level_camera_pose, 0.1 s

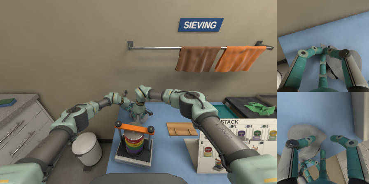R -4 592 481, -10 99 0, -92 -10 -39, 47, tips 0 -31 147, 28 16 147, -27 16 147. L -66 615 633, 42 77 48, 87 -50 3, 3, tips 0 10 144, 8 -4 144, -8 -5 144. Base. Head 0 36. Camera 1467, 0 59 81, 100 0 0
R499648370490599500408490461047t500500500i500500500m500500500 L483654408542577548587450503003t500500500i500500500m500500500 B500500500 E500500

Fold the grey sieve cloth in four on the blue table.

R500648370490599500408490461047 L484652408542577548586449505000t500490495i486507492m513507492 E500499
